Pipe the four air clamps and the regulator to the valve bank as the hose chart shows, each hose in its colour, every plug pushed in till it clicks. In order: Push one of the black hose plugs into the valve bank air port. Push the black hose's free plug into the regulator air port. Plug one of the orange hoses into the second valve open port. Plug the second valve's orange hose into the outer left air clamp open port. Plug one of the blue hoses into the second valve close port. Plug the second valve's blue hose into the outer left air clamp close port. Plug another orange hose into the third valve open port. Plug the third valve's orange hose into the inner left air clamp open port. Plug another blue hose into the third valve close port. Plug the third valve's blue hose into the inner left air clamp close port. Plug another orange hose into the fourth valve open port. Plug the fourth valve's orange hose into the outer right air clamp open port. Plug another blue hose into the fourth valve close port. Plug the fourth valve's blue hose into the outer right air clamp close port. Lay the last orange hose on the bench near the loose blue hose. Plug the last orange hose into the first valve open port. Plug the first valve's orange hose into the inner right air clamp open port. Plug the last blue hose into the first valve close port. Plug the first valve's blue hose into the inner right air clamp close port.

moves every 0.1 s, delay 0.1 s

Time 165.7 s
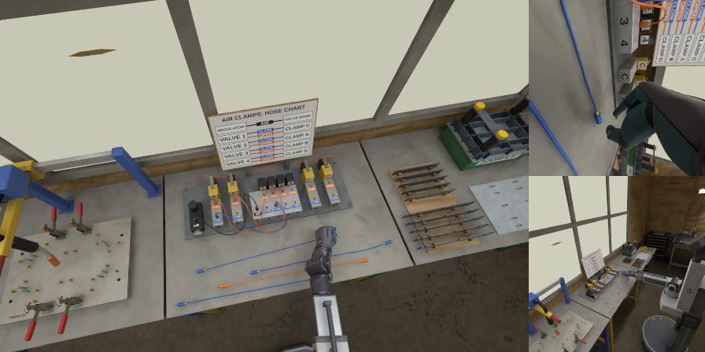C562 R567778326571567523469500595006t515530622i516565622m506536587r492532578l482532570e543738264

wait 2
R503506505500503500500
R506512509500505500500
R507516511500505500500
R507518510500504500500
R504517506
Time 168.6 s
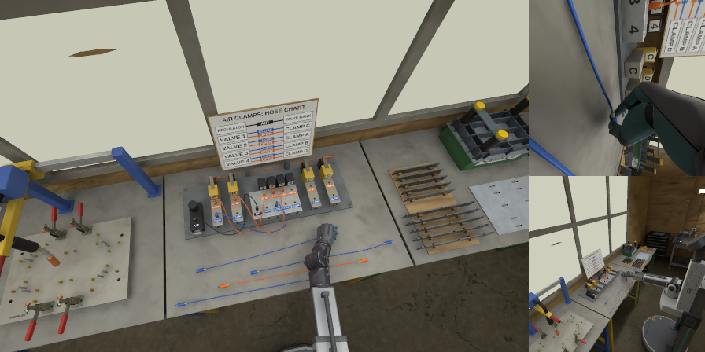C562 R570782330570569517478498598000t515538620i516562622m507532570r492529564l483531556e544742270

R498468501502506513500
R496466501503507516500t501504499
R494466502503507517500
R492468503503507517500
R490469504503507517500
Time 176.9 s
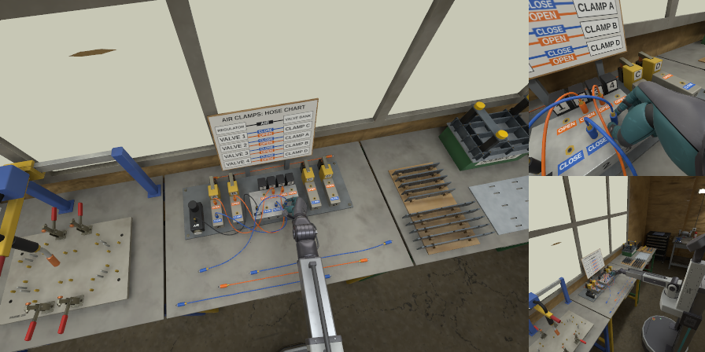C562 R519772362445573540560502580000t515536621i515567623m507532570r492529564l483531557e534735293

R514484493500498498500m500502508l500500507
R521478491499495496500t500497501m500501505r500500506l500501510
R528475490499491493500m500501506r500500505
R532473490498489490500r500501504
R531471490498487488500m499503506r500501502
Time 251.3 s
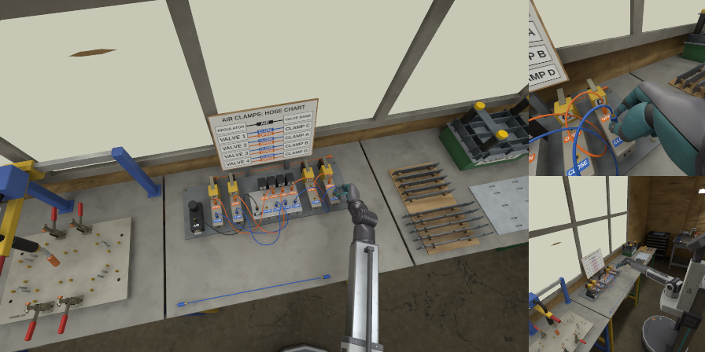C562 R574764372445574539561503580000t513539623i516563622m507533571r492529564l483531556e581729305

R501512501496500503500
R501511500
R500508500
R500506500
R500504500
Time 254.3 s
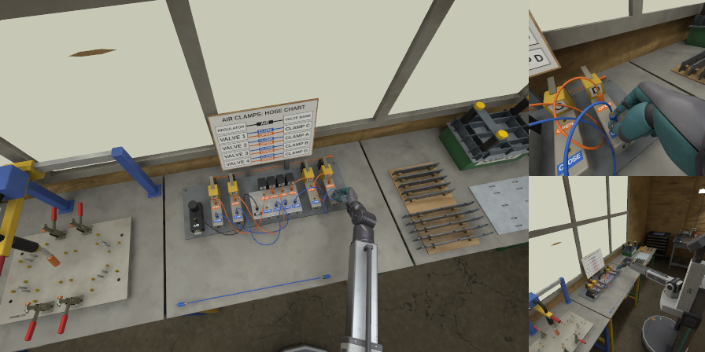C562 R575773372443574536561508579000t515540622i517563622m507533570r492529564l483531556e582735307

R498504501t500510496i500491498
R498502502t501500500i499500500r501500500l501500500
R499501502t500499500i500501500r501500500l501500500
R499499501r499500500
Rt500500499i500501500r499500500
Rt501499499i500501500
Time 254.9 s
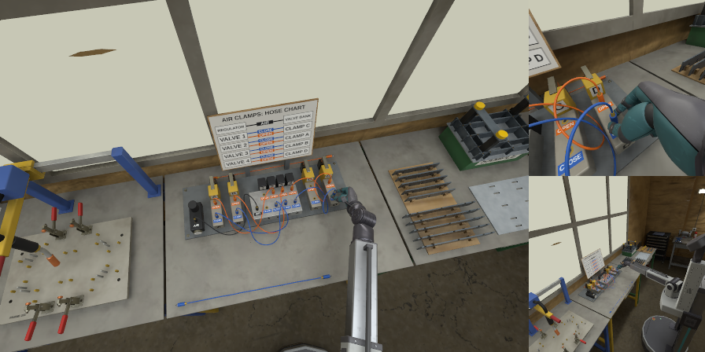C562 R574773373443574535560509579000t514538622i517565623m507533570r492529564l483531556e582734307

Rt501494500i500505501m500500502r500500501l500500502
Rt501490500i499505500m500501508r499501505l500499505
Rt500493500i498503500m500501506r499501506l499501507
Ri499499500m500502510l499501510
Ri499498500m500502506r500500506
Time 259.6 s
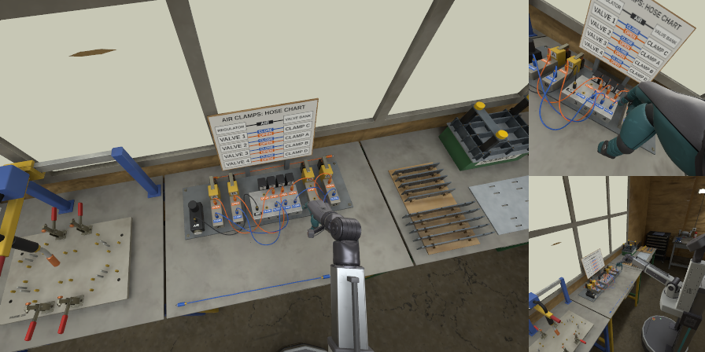C562 R536733331480598496481500598057t515496623i515600619m506536586r492531578l481533570e553691282

hold
hold
hold
B503496500
B509489500
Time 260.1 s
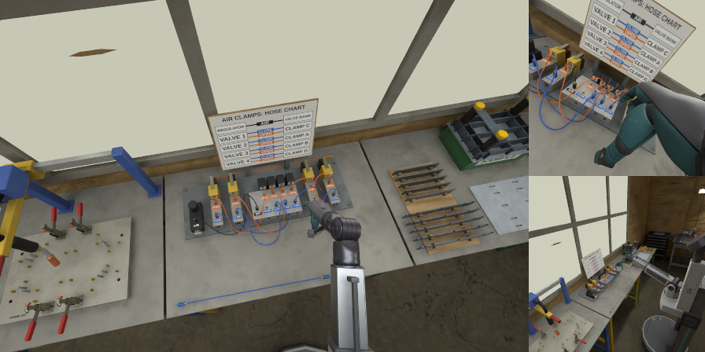C562 R536733331480598496481500598065t515490622i516603618m506536586r492531578l481533570e554691282

B516480500
B522472500
B527465500
B532460500
B537455500
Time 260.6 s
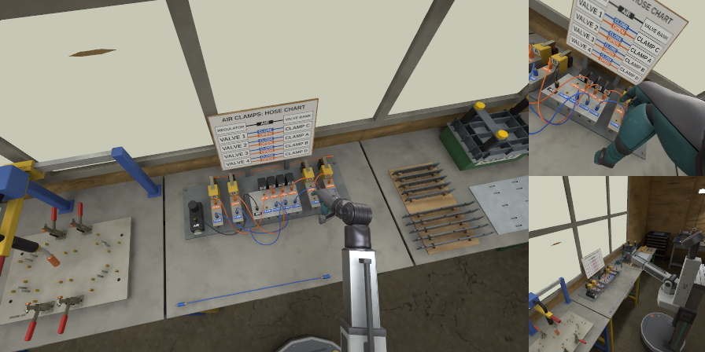C562 R549733346480598496481500598065t515490622i516603618m506536586r492531578l481533570e567691298

R501501502 B540451500
B541447500
B542446500
B543447500
B541449500
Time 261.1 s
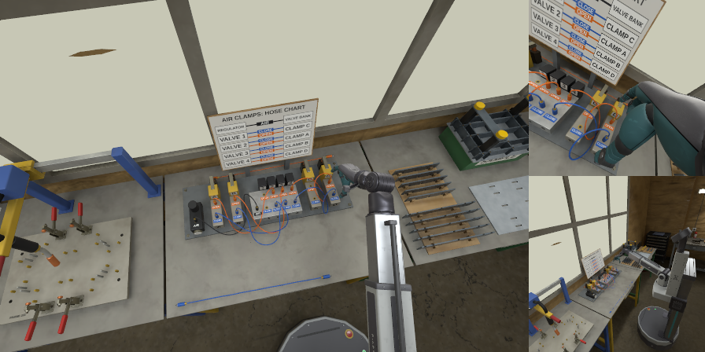C562 R573733374479598496481500598065t515490622i516603618m506536586r492531578l481533570e590691325

B539451500
B535456500
B531461500
B526468500
B520475500
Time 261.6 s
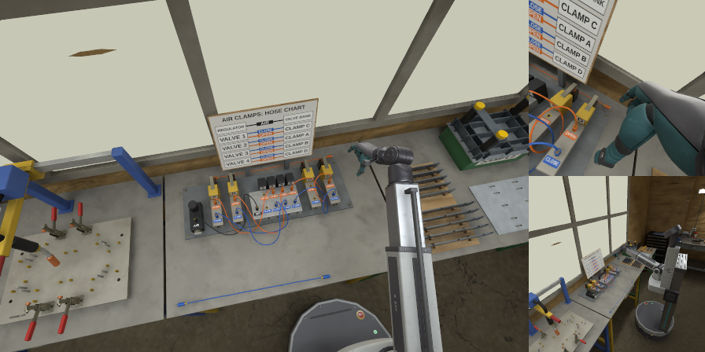C562 R591734396479598496481500598065t515490622i516603618m506536586r492531578l481533570e608691347

B513483500
B506492500
hold
hold
hold
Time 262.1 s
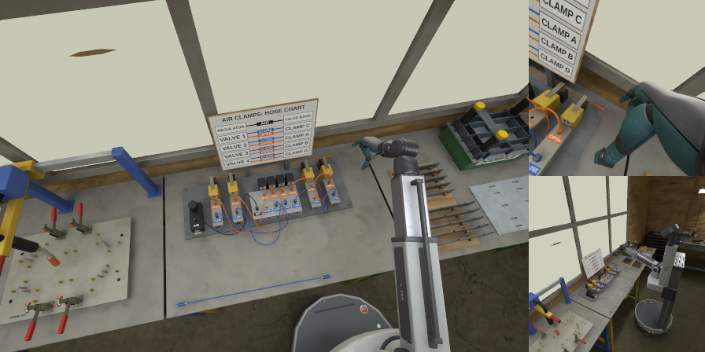C562 R594733400480598496481500598065t515490622i516603618m506536586r492531578l481533570e612691351

hold
hold
R497506508t500502500i499494502
R493513518t500505500i499483497
R489520529t500508500i500480491
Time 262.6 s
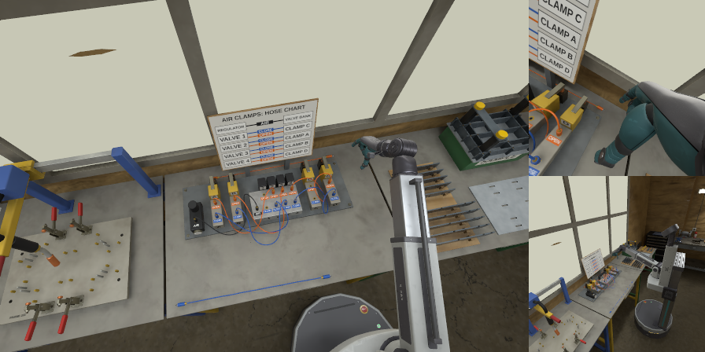C562 R593736403480598496481500598059t515492622i515595620m506536586r492531578l481533570e611693354

R487525535t500510500i502483485
R485530537t500510499i502488489
R485532536t500510494i501490495
R488534531t500511488i501490499
R491536526t501511487i501495500
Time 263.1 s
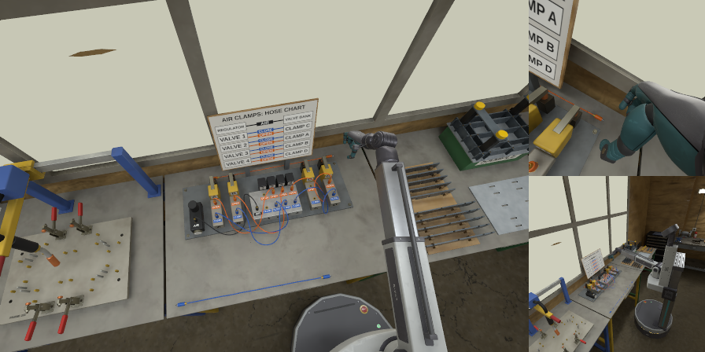C562 R587752422480598496481500598030t515509616i517572606m506536586r492531578l481533570e605706372

R494538520t501511490i501495500
R496538516t501510493
R497538513t501510496
R498534510t501505499i500499499
R499526507t500502500i500496498m500500499r500500499l501500499
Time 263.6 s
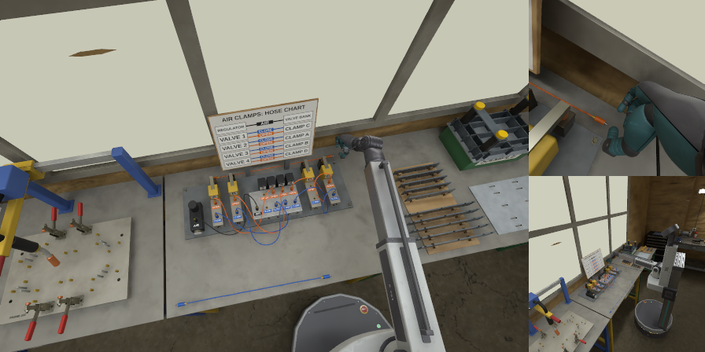C562 R584772430480598496481500598012t517524604i518567605m506536586r492531578l481533570e603724381

R499516505t500499500i499500500m500500501r499500500l501500501
R500508502t501502499i500501500m500500501
Rt501504499l500500501
Ri500501500
hold
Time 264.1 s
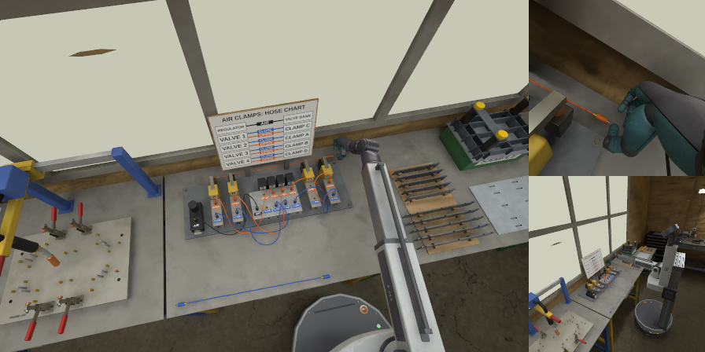C562 R584776431480598496481500598009t518528604i518567605m507536587r491531578l481532571e603728382

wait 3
R500499501
hold
R500500501
hold
hold
R497506502
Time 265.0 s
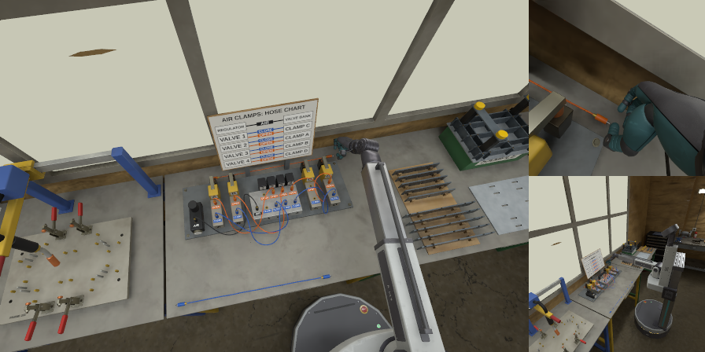C562 R584776432480598496481500598008t518528604i518567605m507536587r491531578l481532571e603727382

R493513504500499500500
R489519506500498500500
R488522506500498500500
R491522505
R495518503500499500500
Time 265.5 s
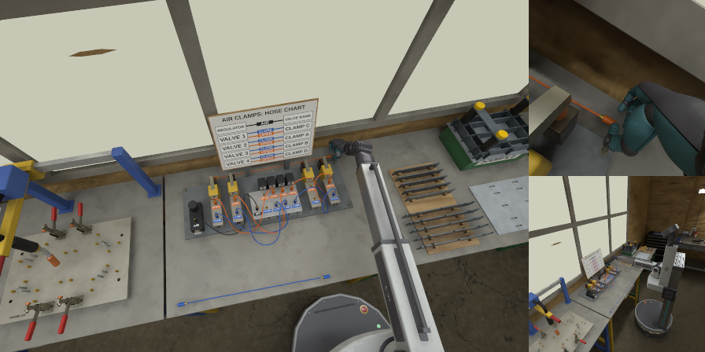C562 R579786434480598496479500598008t518528604i518567605m507536587r491531578l481532571e599736385

R497514502
R499511503
R499506505
R499503507
R498504509
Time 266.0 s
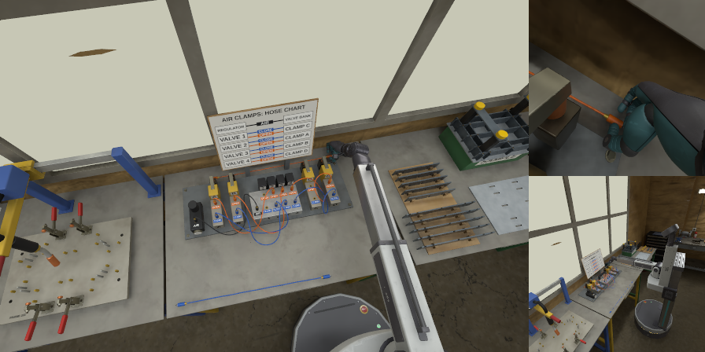C562 R578790436480598495478500598010t518527604i518567605m507536587r491531578l481532571e598740388

R498505508t499501500
R499506505
R500505502
hold
hold
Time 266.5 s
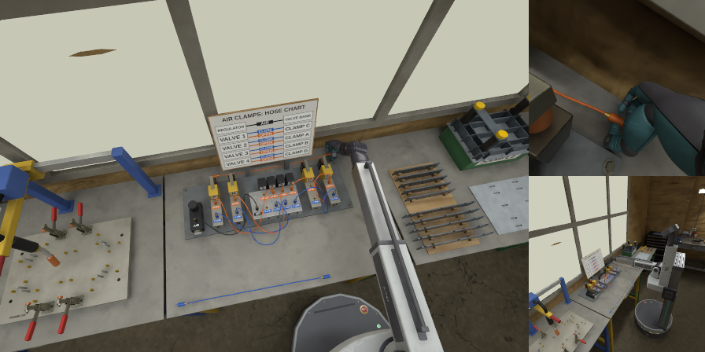C562 R578792439480598495478500598008t517528604i518567604m507536587r491531578l481532571e598741390

Rt500501501i500500501
Rt500504500i500496500
hold
Rt500504500i500496500
Ri501496500
Ri501496500
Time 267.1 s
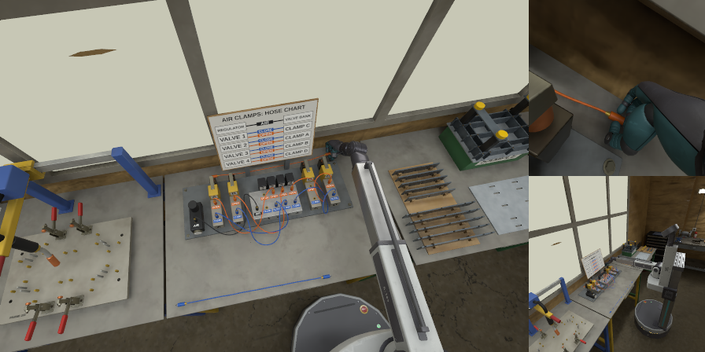C562 R578792439480598496478500598002t518532603i518562604m507536587r491531578l481532571e598741390

Rt500502500i501496499
Rt500501501i499500500
Rt500501499i500498498m500500499r500500499l501500499
Rt500504498i501495497m500498496r501499496l502499496
Rt501506497i502492496
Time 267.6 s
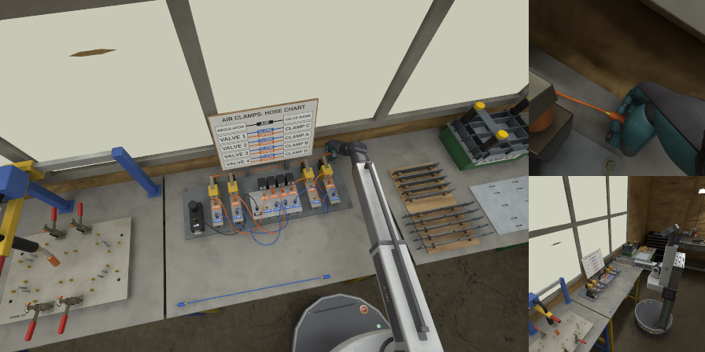C562 R578792439480598495478500598000t518534603i519560604m507536586r491531578l481532570e598741390

Rm500498496r500499496l502500496
Rt500507497i501492496m500498496r500499496l502500496
Rm500498496r500499496l501499496
R500501501m500499496r500499496l501499496
Rt500507496i502491495m500499496r500499496l501499496
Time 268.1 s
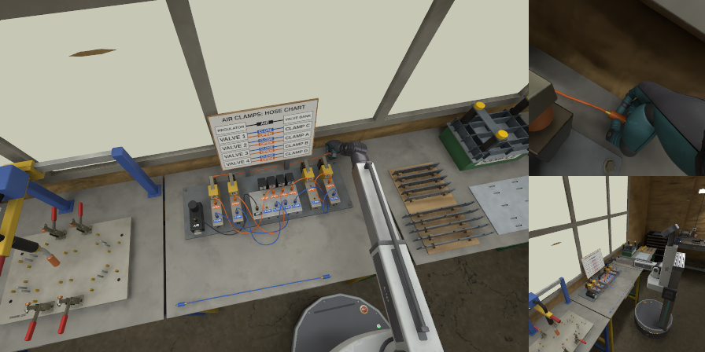C562 R578792439480598495478500598000t518536603i519559604m507533580r492529572l483531563e598741390

R500499501t500509495i502489494m500499496r500499496
R500497500m500499496r500499496l500500498
R501491495t501508496i502490495m500499496r500499496l500501498
R503485490t500504497i501493496m500500497r500500496
R505481488t500503498i501494497m500500497l500501498
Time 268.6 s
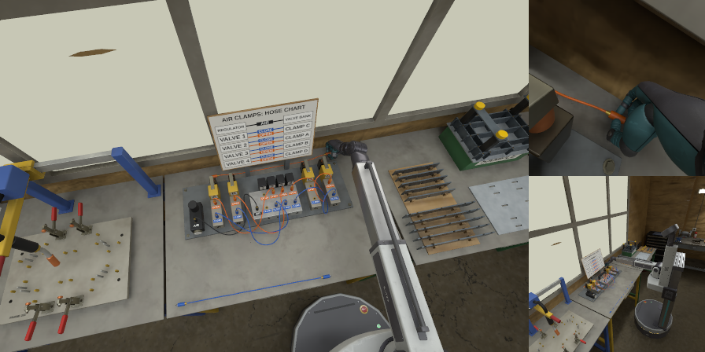C562 R578790437480598495478500598000t518536604i519559604m507531574r492528567l483531558e598738387

R505480488m500501498l500500499
R509474489501500500500m500501498r500501498
R514466490503501501500m500501498r500501498
R518461491505501502500
R519460492506501502500l501500501
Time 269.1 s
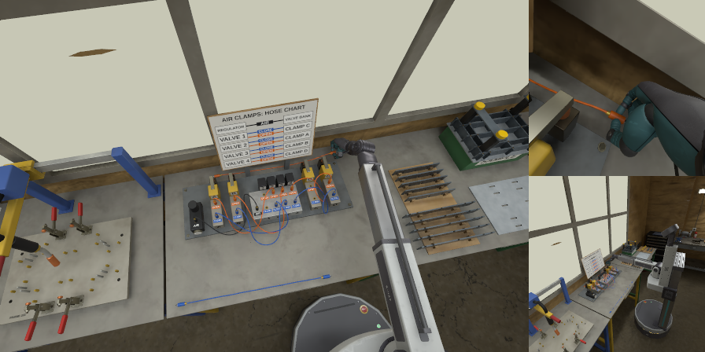C562 R583775431479598499479496598000t518536604i519559605m507532570r492529564l483531556e603726379

R519459493505501501500
R517459494505501501500t500505497i502492496
R516457493506501502500t500504497i501493496
R515454493507501502500t500503498i501494497
R514450492509501502500t500504497i501493496
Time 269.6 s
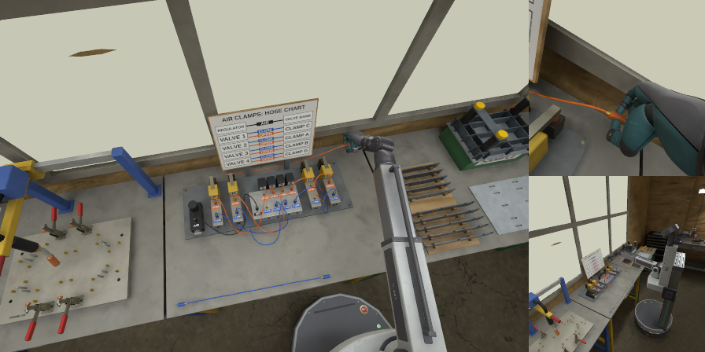C562 R592752427477597511481485597000t518536604i519559604m507533570r492529564l483531556e611709370

R512449492510500502500t500505497
R510447491510500503500t500506496i502491495
R509447492510500503500t500507496i502490494
R509447492510500503500t500508495i502489493
R509447492510500502500t501509494i502488492
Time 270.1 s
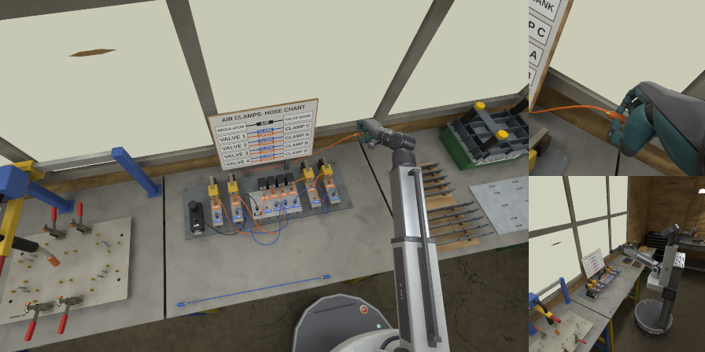C562 R597724423474592528482467593000t518536604i519559604m507533570r492529564l483531556e617691359

R509447492510500502500
R508448492510500503500i501489493
R508448492510500503500t502510493
R509448493511500503500
R509448492511499503500
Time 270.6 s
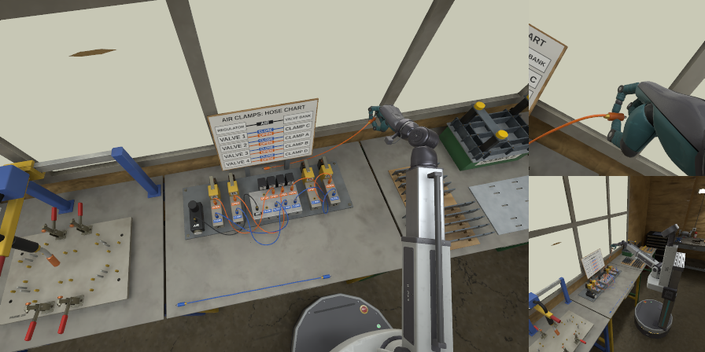C562 R602695418471584545484449585000t516536604i527557603m507533570r492529564l483531556e621674349

R508448491510499503500
R507449490511500503500
R506448489512500503500t504510493i494490494
R506448488514500503500
R505449487515500504500
